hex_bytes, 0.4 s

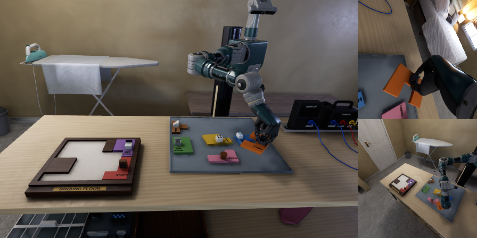R 334 414 667, -9 99 -10, 76 0 -65, 11, tips 15 28 124, 15 63 125, 7 45 63, -10 43 56, -22 41 51. Base. Camera 531, 2 45 89, 100 -4 0

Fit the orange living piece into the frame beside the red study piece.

80083E80679B82647AFFF800800800800800800800800800800800800800800800800800800
